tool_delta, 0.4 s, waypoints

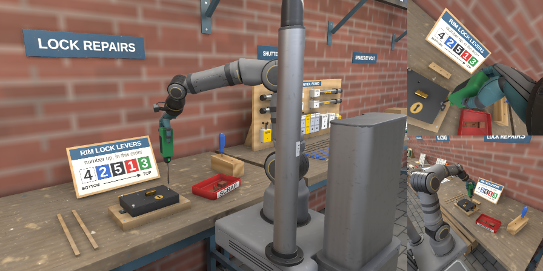R -144 211 992, -3 100 -1, -44 -1 90, 37, tips 14 13 105, 21 62 105, 6 62 105. Base. Camera 1352, -1 20 98, 100 3 0

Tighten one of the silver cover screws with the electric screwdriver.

R503498500500500500485t501516497i499492499m500492498 B500500500
